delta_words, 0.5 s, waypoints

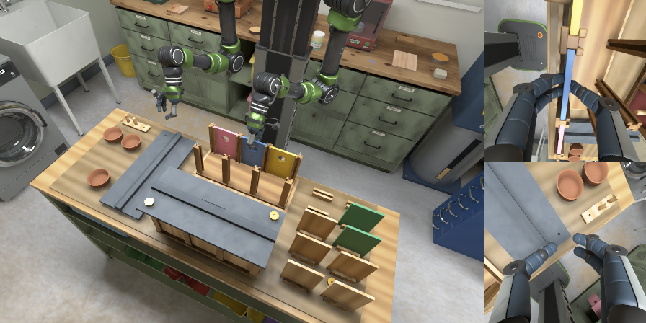R -292 761 854, -42 91 0, -57 -26 78, 24, tips 0 -21 145, 12 20 147, -12 20 147. L 75 765 701, -1 100 0, -41 -1 -91, 1, tips 0 11 144, 12 -8 145, -12 -8 145. Base. Camera 936, 3 78 62, 100 -4 0

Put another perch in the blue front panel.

R left 126 down 7 away 46 tipnear 8 cw 12 tipright 13t500501501i500500500m500500500 L down 6 tipaway 0 close 1t500471483i500521490m500522489 B500500500
